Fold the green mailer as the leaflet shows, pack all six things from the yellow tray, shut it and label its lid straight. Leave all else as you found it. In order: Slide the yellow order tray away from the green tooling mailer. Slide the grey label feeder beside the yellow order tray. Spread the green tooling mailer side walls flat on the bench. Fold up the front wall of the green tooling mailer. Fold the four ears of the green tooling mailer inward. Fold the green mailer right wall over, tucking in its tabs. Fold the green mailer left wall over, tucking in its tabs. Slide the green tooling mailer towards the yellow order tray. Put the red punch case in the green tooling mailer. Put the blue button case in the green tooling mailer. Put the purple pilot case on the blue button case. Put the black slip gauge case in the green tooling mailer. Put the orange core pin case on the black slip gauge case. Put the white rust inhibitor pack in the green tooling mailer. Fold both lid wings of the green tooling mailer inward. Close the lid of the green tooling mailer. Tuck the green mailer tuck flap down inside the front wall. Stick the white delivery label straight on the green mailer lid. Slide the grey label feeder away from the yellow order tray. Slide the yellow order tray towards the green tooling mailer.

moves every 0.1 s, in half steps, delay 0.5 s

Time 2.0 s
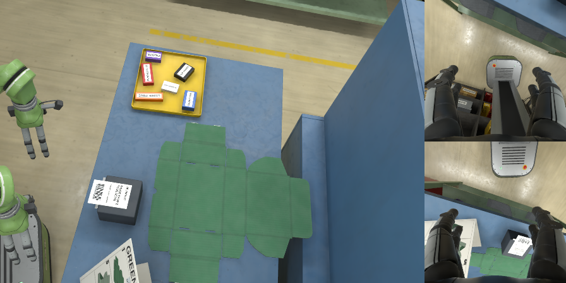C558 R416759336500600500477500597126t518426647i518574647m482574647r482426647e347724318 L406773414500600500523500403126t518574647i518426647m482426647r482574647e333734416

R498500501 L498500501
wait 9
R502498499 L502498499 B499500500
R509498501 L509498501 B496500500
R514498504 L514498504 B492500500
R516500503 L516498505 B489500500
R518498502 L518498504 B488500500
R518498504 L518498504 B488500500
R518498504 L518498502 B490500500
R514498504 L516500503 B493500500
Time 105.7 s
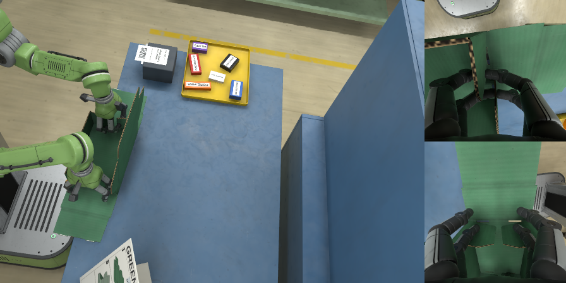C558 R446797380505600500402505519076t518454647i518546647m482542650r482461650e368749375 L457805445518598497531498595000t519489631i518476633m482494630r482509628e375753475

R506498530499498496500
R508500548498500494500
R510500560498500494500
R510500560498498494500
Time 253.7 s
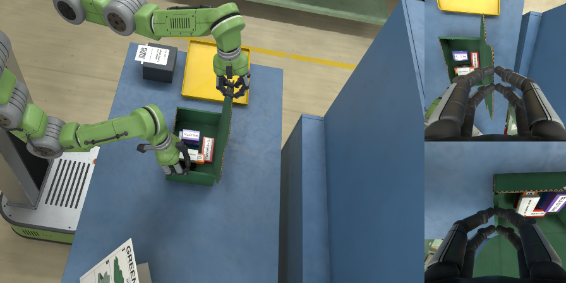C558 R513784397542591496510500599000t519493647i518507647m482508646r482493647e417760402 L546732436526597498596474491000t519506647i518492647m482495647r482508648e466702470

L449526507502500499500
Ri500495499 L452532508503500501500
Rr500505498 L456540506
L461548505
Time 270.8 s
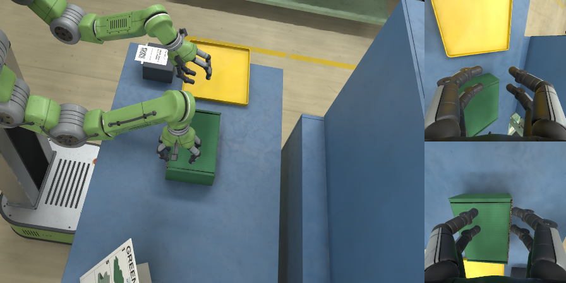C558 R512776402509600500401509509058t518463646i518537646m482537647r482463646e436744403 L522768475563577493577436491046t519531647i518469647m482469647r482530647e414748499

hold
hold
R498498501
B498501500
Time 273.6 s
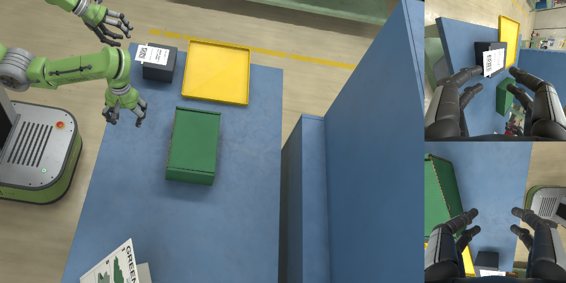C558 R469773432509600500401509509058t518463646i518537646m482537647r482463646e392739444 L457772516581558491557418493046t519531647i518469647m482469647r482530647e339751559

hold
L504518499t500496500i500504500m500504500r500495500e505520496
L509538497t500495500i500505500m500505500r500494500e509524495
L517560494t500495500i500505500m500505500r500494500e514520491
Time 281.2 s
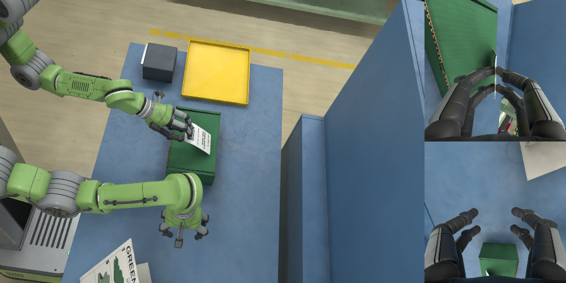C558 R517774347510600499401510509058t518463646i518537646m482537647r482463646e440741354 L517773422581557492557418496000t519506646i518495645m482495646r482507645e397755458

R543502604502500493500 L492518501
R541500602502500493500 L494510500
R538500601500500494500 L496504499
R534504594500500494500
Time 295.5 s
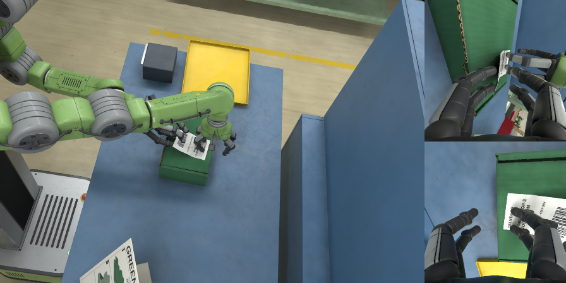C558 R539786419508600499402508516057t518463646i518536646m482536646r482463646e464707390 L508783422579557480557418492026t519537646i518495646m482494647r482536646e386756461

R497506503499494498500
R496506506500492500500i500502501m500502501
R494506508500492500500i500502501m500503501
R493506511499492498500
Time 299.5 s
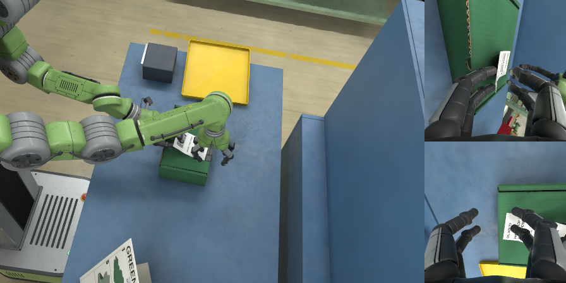C558 R537782408510599499402510517058t518463646i518537647m482537647r482463646e458724382 L506783421581557486557418497027t519537646i518495646m482494647r482536646e386756463

R496498495
R492498484499500498500
R488500470 L501498502502502499500
R483504461499500498500 L504498505504506499500
R484508459499500498500 L508498510506510498500
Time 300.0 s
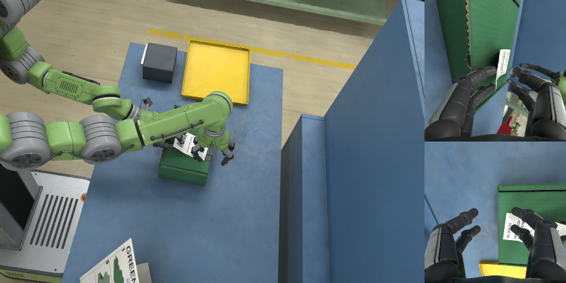C558 R537781408510599499402510517058t518463646i518537647m482537647r482463646e458724382 L506783420581557486557418497027t519538646i518495646m482494647r482537646e387756463

R489514472 L508500512506512500500
R494518489 L508498512506512498500
R496518499 L507498508504508499500
R496512501 L502498506502504499500
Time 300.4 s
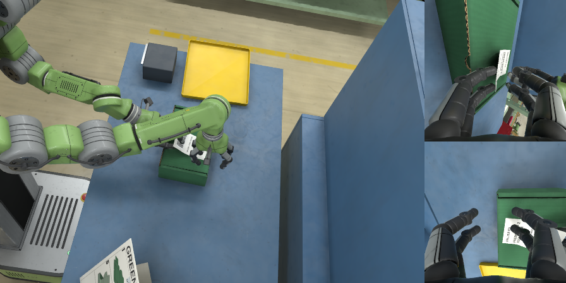C558 R536782404511599498402511516058t518463646i518537647m482537647r482463646e456727380 L507783420581557485557418495027t519538646i518495646m482494647r482537646e387756463

R496510499 L501498502
R497510499
hold
hold
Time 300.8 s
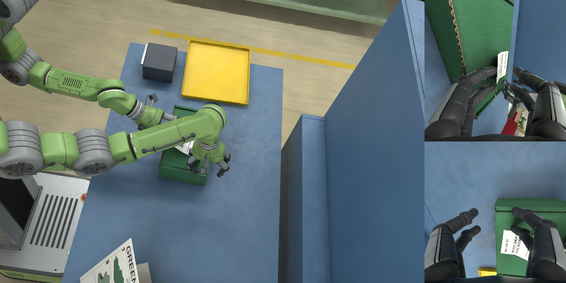C558 R534785399512599498402512516058t518463646i518537647m482537647r482463646e453732377 L509783423580557481556418487027t519538646i518495646m482494647r482537646e387756461

Ri500501501
hold
L500500500
Ri500501502
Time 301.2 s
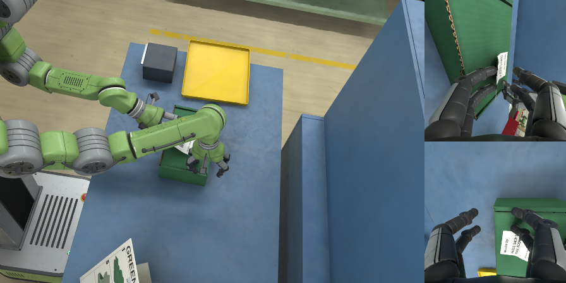C558 R534785399511599498402511516058t518463646i518536646m482537647r482463646e454731377 L509782423580557480556418486027t519538646i518495646m482494647r482537646e387756461

hold
L500498500
Ri500502502
hold
Lt500497500r500497500
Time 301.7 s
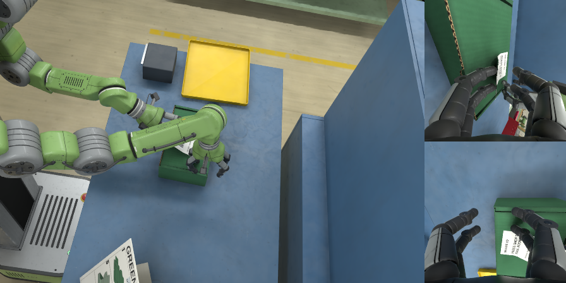C558 R534785399511599498402511516058t518463646i518537646m482537647r482463646e454731378 L509783423580557480556418486027t519538646i518495646m482494647r482537646e387756461

Lt500497501r500498501
Lt500496501r500497501
Lt500496501r500497501
Lt500495501r500496500
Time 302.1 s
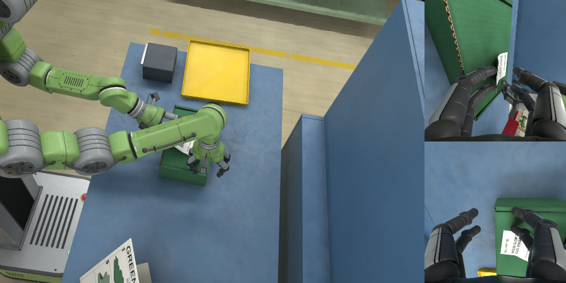C558 R534785399511599498402511516058t518463646i518537647m482537647r482463646e454731378 L509783423580557480556418486027t519538646i518495646m482494647r482537646e387756461

Ri500502501 Lt500495501r500496500
Lt500494500r500496500
Lt500493500r500496500
Lt500493499r500496500
Lt500493499r500496500
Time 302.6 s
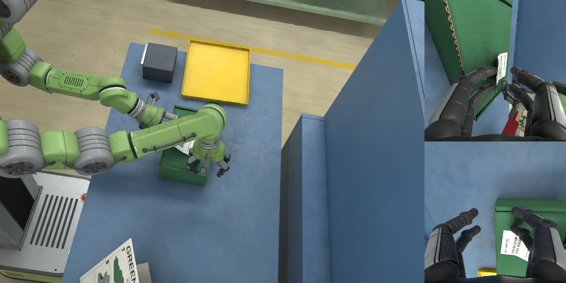C558 R534785399511599498402511516058t518463646i518537647m482537647r482463646e454731378 L509782423580557480556418486023t519534647i518495646m482494647r482535647e387756461

Lt500493499r500496500
Lt500494500r500496500
Lt500494500r500496500
Lr500498500
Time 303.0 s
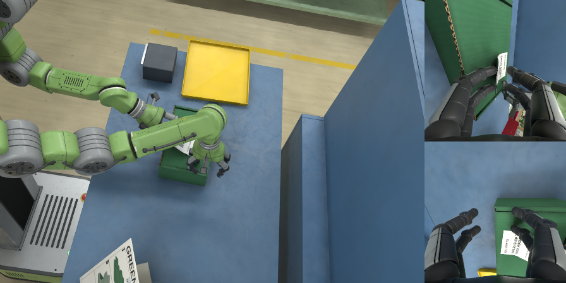C558 R534785399511599498402511516058t518463646i518537647m482537647r482463646e454731378 L509783423580557480556418486015t519526648i518495646m482494647r482530647e387756461

Lt500492498r500496500
Lt500492497r500494498
Lt500492497
Lt500493498r500494499
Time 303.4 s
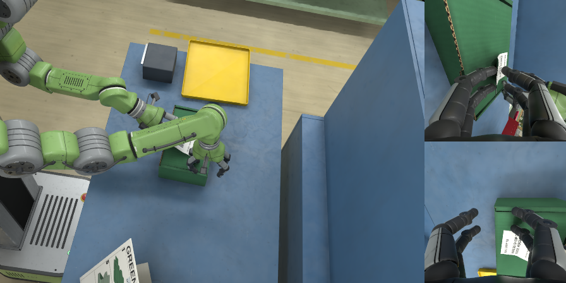C558 R534785399511599498402511516058t518463646i518537647m482537647r482463646e454731378 L509782423580557480556418486006t519517647i518495646m482494647r482525647e387756461

Lr500494498
Ri500503501 Lr500494498
Lr500494498
Lr500495498
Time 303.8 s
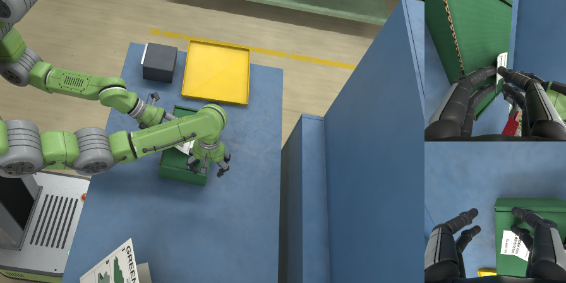C558 R534785399511599498402511516058t518463646i518537647m482537647r482463646e454731378 L509782423580557480556418486000t519509646i518494646m482494647r482520647e387756461

Li500502499r500495498
Lr500495498
hold
hold
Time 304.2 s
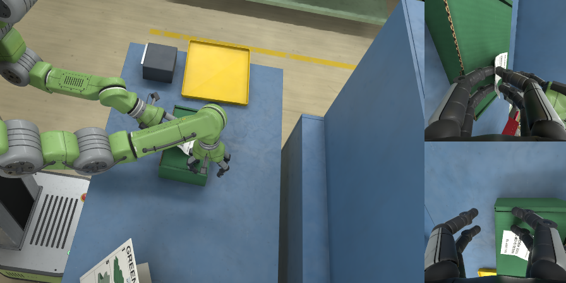C558 R534785399511599498402511516058t518463646i518537647m482537647r482463646e454731378 L509782423580557480556418486000t519506645i518492646m482493647r482513644e387756461

L500498500t500501501i500503499m500504498r500507504
L500496500t500498499i500509496m500510495r500502502
Lt500493497i500514494m500515493r500495499
Lt500492496i500514494r500490496
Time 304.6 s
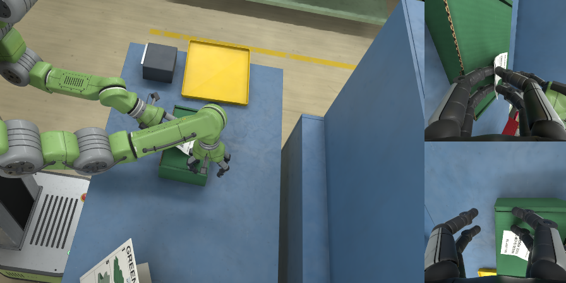C558 R534785399511599498402511516058t518463646i518537646m482537647r482463646e454731378 L509782423580557480556418486000t519506645i518492646m482493647r482508642e387756461

Li500512494m500509496
Lt500492496m500508497
hold
L499498498i500511495m500508496
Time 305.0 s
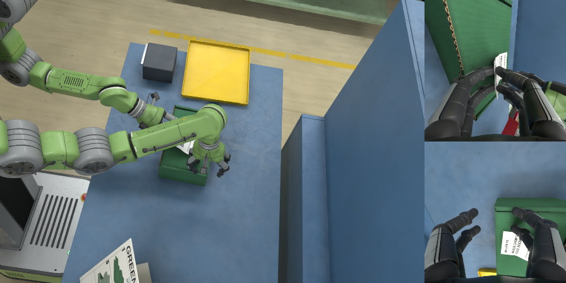C558 R534785399511599498402511516058t518463646i518537646m482537647r482463646e454731378 L509782423580557480556418486000t519506646i518493646m482496645r482511644e387756460

L499492498
L499486498
L500482500
L502480499
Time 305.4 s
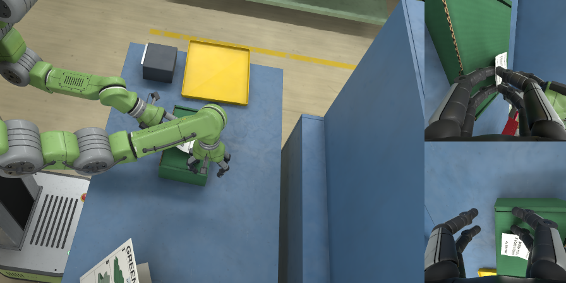C558 R534785399511599498402511516058t518463646i518537646m482537647r482463646e454731378 L509782424580557480556418486000t519506645i518494646m482498645r482510644e387756460

L504476499500496500500
Ri500503502 L508470497500490500500
L508472497500488500500
L507478496500490500500
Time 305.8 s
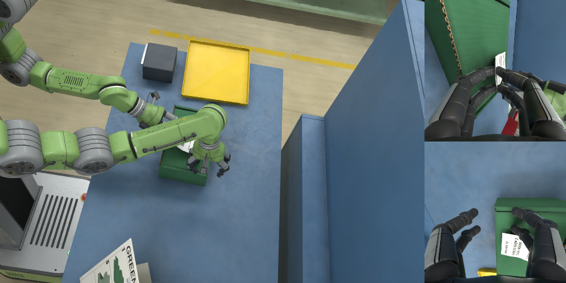C558 R534785399511599498402511516058t518463646i518537646m482537647r482463646e454731378 L509781423580557480556418486000t519506645i518494646m482498645r482510644e387756460

L504486499
hold
hold
Ri500503501 L499500498
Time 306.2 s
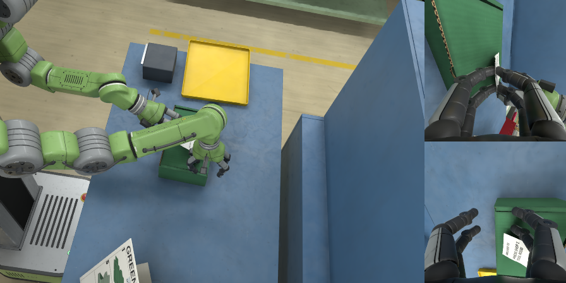C558 R534785399511599498402511516058t518463646i518537646m482537647r482463646e454731378 L510775423580557483556418488000t519506645i518494646m482498645r482510644e389756460

hold
R497502499 L499500498504502499500
R499492498 L499502498510502499500
R501480497 L497502499514504497500t500491496m500507497r500490496
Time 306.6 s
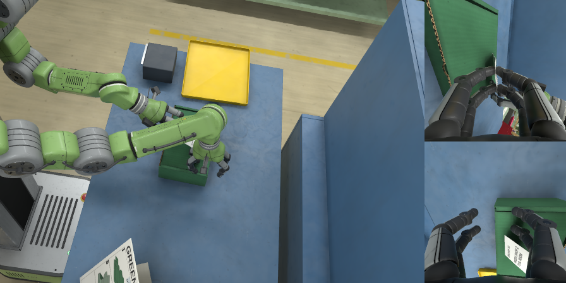C558 R534785399511599498402511516058t518463646i518537647m482537647r482463646e454731378 L511772423581557486556418491000t519506645i518494646m482498645r482510644e391756460

R504468499i500500499 L495504497516504497500
R502472499i500498499 L491512499514504497500
R500484500 L487522500
R500496506 L485530501504500499500
R502500518 L487532500
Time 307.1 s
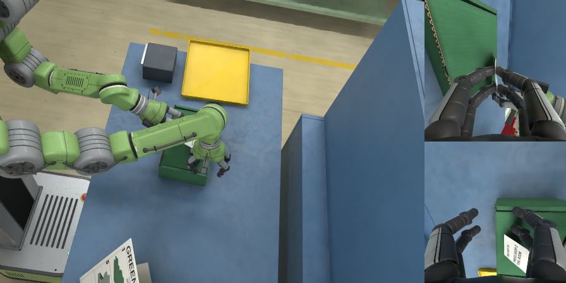C558 R534784399511599498402511516060t518463646i518539648m482537647r482463646e454731378 L512773423581557488556418486000t519506645i518494646m482498645r482510644e392756460

R506504536 L490530501
R512504553 L490524501
R510504562 L492516501
R508504561500500500500 L494508500
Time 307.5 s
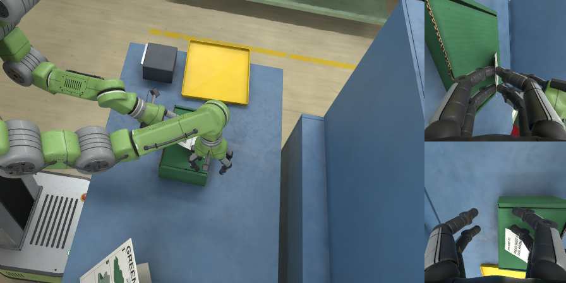C558 R535780399512599498402512516059t518463646i518538647m482537647r482463646e455730378 L510777423581557491555419479000t519506645i518494646m482498645r482510644e391756460

R507504551
R503500535503500501500
R499500517
hold
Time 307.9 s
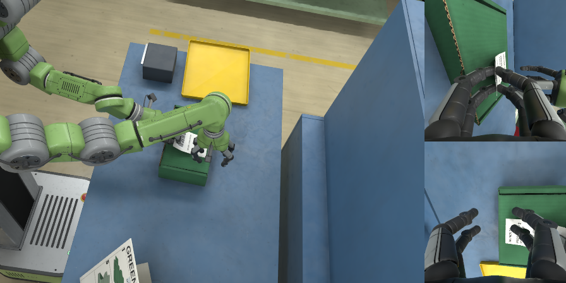C558 R537781408511599498402511516059t518463646i518538647m482537647r482463646e457725382 L508782423582557491554419478000t519506645i518494646m482498645r482510644e388756462

hold
hold
hold
hold
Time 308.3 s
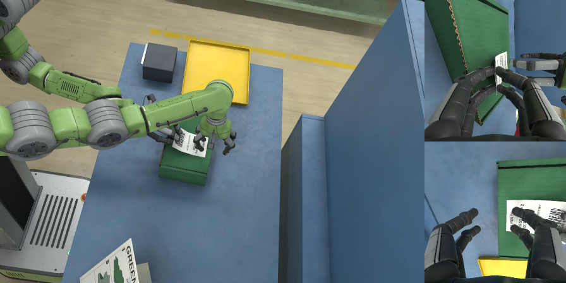C558 R538782418510599498402510517059t518463646i518538647m482537647r482463646e461716388 L508783424582557491554419478000t519506645i518494646m482498645r482510644e387756462

R497504499
R497510499
R496516499
R494518500
R496516499
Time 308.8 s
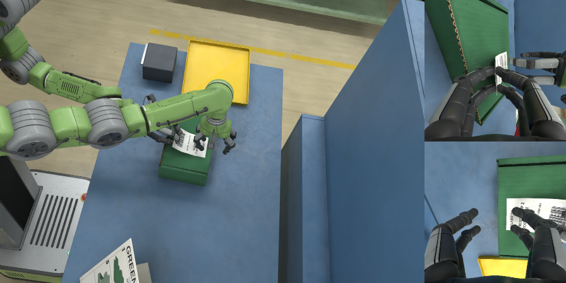C558 R538782418510599498402510517059t518463646i518538647m482537647r482463646e461715388 L508783424582557491554419478000t519506645i518494646m482498645r482510644e387756462

R496514499
R495516497i500499500 Lt500490495i500510495m500507497r500489495
hold
hold
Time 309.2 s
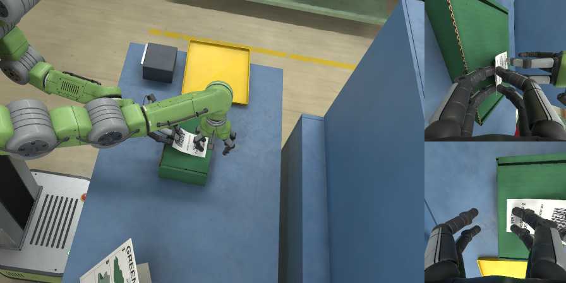C558 R538784418510599498402510517059t518463646i518538647m482537647r482463646e461715388 L508783424582557491554419478000t519506645i518494646m482498645r482510644e387756462

hold
Lt500504499i500501500m500501500r500503499
Lm500501500
Ri500501501 Lt500504499i500500501
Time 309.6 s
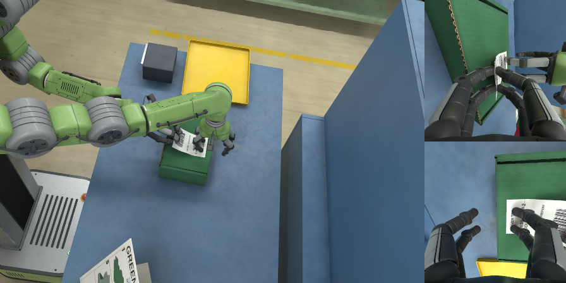C558 R538785418510600499402510516058t518463646i518537646m482537646r482463646e462713389 L508783423582557491554419478000t519505645i518494646m482497645r482510644e388756462

Rm500502501 Lt500504499i500499500r500503499
R497514499 Lt500506501
Ri500501502 Lt500507502r500503500
Lt500508502m500499500r500503500
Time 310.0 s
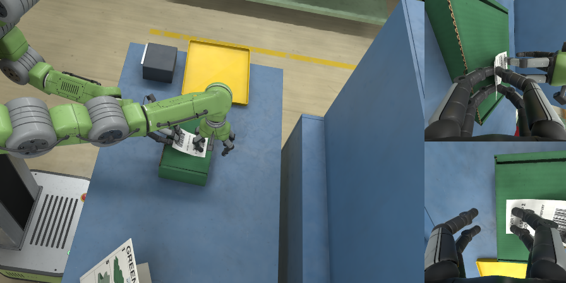C558 R538786418509600499402509516058t518463646i518537646m482536646r482463646e462713389 L508783423582557491554419478000t519506645i518494646m482497646r482510644e388756462

L500500500t500507501r500504500
Rm500502501 Lt500507500r500504500
Lt500507500r500504500
Lt500507500r500504500
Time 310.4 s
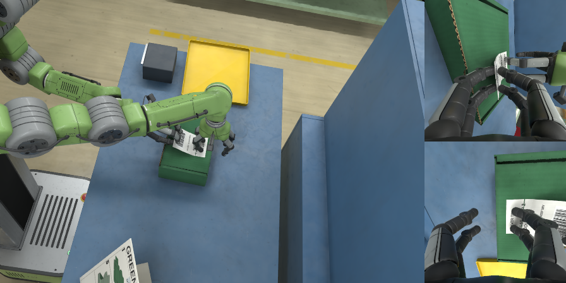C558 R538786418509600499402509516058t518463646i518537646m482536646r482463646e462713389 L508783423582557491554419478003t519512644i518493646m482498646r482514643e388756462

Lt500506501m500501500r500505501
Lt500504500r500505501
L498500501t500502500r500505501
Rm500503501 L495500504r500504500
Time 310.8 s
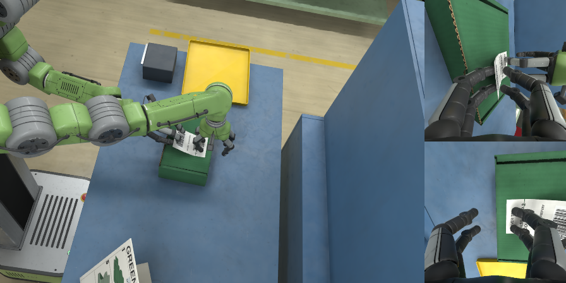C558 R538785418509600499402509517058t518463646i518537646m482537646r482463646e462712389 L508783423582557491554419478012t519521646i518493646m482497646r482518643e388756462

Ri500501501 L494500506r500504500
L492498509r500504500
L491498511r500504500
L491498510500500500500r500504500
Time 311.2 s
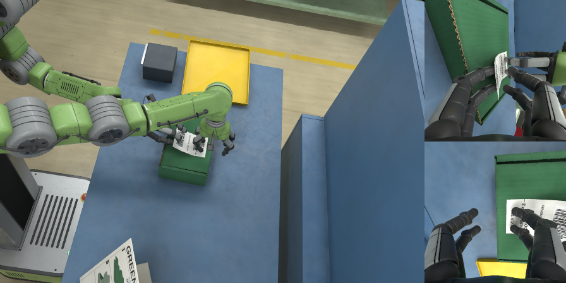C558 R538785418509600499402509517058t518463646i518537647m482537647r482463646e462712389 L508783423582557491554419478020t519529646i518493646m482497646r482523644e388756462

hold
L495498504
Ri500498501 Li500501500
Rm500501500
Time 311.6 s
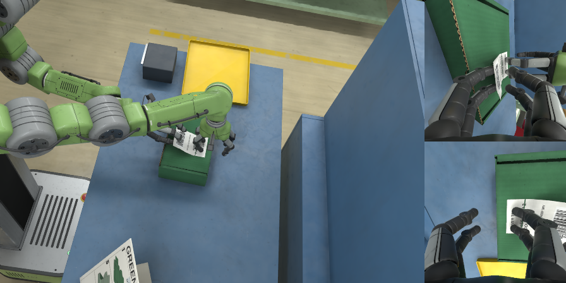C558 R538785418509600499402509517059t518463646i518538647m482537647r482463646e462712389 L507783424582557491554419478022t519530646i518492647m482497646r482528644e387756463

hold
Ri500498501 L499498498
Ri500498501 L503498495
L504498494498498501500
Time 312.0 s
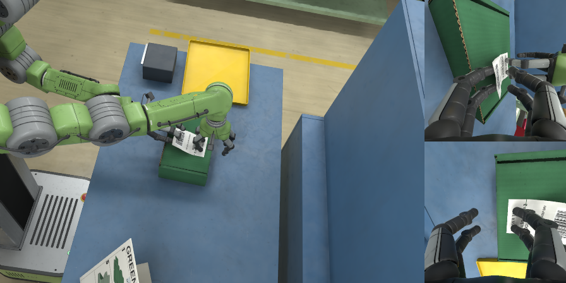C558 R538785419509600499402509517060t518463646i518539647m482538647r482463646e462712389 L506783425582557490554419478022t519530646i518492647m482497646r482532644e385756463

Ri500498501 L504500494494496500500
L501500497490494501500
Ri500497501 L499500498488492502500
L500500500488492502500
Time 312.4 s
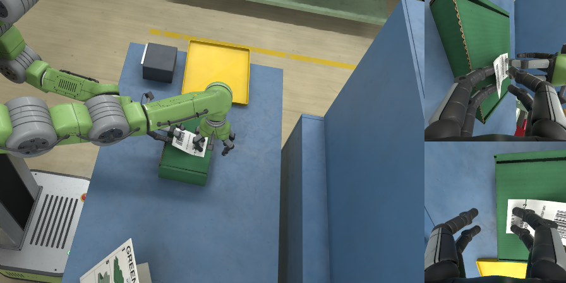C558 R538785419509600499402509517059t518463646i518538647m482537647r482463646e462712389 L506783425582557491554419478022t519530646i518492647m482497646r482532644e385756463

L500500500490492501500
hold
hold
hold
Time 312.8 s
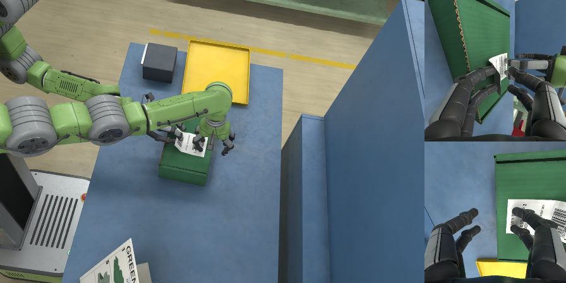C558 R538785419509600499402509517059t518463646i518538647m482537647r482463646e462712389 L507783425582557491555418483021t519530646i518493647m482497646r482532644e386756463

R499520496
R499524496 L499500498499500504500
R497528497i500496501 L501498497503500514500
R497532497 L502498499506500523500
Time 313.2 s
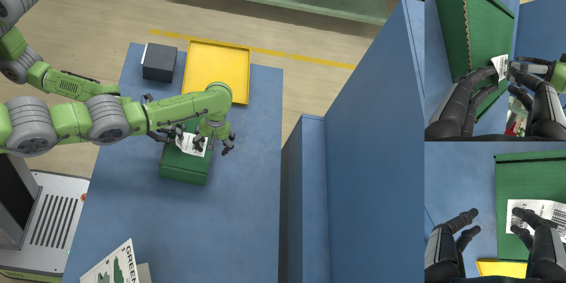C558 R538785419509600499402509517059t518463646i518538647m482537647r482463646e462712389 L507783425582557491556418492021t519530646i518493647m482497646r482532644e386756462

Rm500502501 L504498499505500521500
Rm500503501 L504500499503500514500
hold
R502502499500500500500i500498502 L502502499499500498500
